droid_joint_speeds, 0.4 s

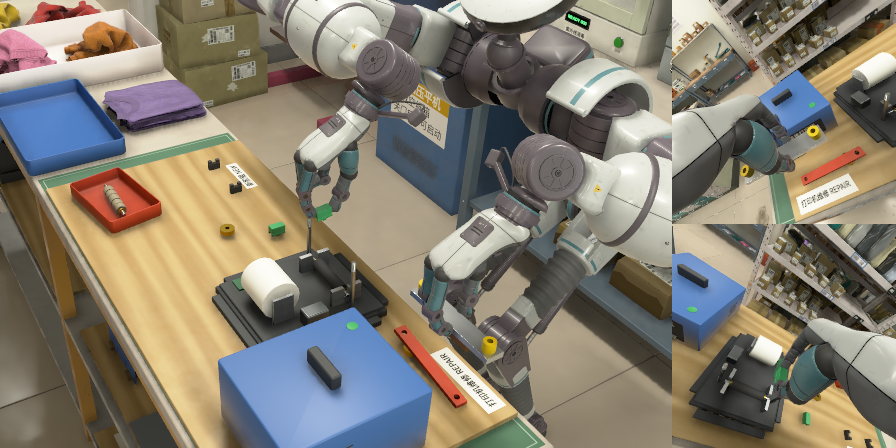R joints 150 19 -92 111 74 -92 97, 673 119 1040, 4 -1 -100, 100 -9 4, 11, tips 21 37 153, 24 82 155, 9 55 79. L joints 126 83 -66 119 80 -80 34, 652 442 1034, 0 0 -100, -100 1 0, 25, tips 21 -35 156, 31 -81 157, 4 -81 157. Torso joints 276. Base. Camera 1303 1100 1815, -46 -68 -57, -84 54 3

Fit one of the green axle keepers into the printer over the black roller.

[-0.06, -0.36, -0.05, -0.26, -0.06, 0.02, 0.11, 1.00, 0.000, 0.000, 0.000, 0.000, 0.000, 0.000, 0.000, 0.000, 0.000, 0.00, -0.01, 0.00, 0.00, 0.00, 0.00, 0.00, 0.91, 0.000, 0.000, 0.000, 0.000, 0.000, 0.000, 0.000, 0.000, 0.000, -0.001, 0.000, 0.000, 0.000]
